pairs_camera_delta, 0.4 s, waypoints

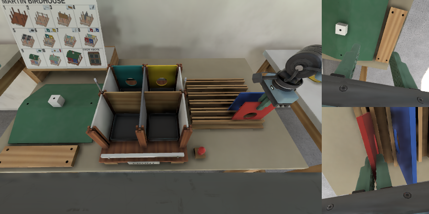R 389 -4 534, -1 56 83, -1 -83 56, 5. L -410 -82 312, -1 57 82, 2 82 -57, 50. Base. Head 0 56. Camera 1315, 0 -56 -83

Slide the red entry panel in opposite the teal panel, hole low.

R: position x=-11 y=-79 z=-119 rotation rx=-0.1 ry=+0.0 rz=+0.0 grip=-5 | L: position x=+0 y=+0 z=+0 | base forward=+0 left=+0 turn_left=+0.0
